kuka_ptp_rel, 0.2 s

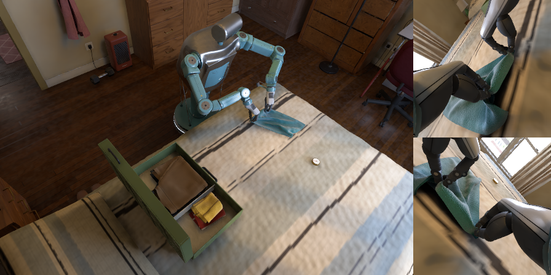R joints 75 19 -72 104 24 -87 65, 582 -17 52, 4 0 -100, 99 15 4, 1, tips 14 37 124, 20 53 126, 4 52 125. L joints 91 45 -85 109 54 -54 36, 589 121 68, 3 -2 -100, -81 58 -3, 0, tips 16 -38 125, 24 -50 126, 5 -51 124. Torso joints 114. Base. Camera 1229 -1156 1409, -42 45 -79, 66 75 7

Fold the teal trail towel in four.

R: PTP_REL {A1 -0.67, A2 2.70, A3 0.55, A4 2.06, A5 0.82, A6 0.01, A7 -0.09}
R: GRIP(0.0)
L: PTP_REL {A1 -0.63, A2 -2.99, A3 -0.28, A4 -0.20, A5 -2.79, A6 -2.20, A7 3.84}
